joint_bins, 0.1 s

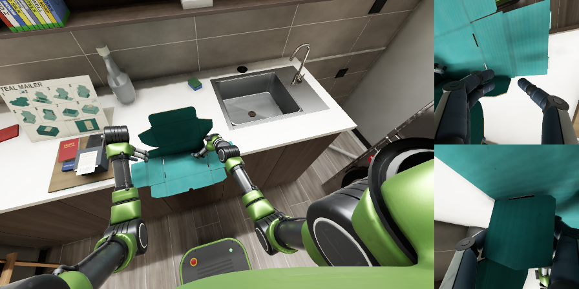R joints -7 2 86 19 -19 -146, 630 -55 944, 45 65 -61, -88 42 -19, 55, tips 0 -15 147, 12 57 146, -12 56 146. L joints 1 17 93 -21 -94 -109, 594 224 989, 6 -30 -95, 30 92 -27, 39, tips 0 28 145, 12 -29 146, -12 -28 147. Torso joints 749. Base. Camera 98 -19 1743, 53 -14 -83, -26 -97 0

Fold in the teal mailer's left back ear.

128 128 128 128 128 128 82 128 128 128 128 128 128 128 128 128 135 140 107 140 132 135 64 128 125 127 128 129 127 128 129 127 128 128 128 128
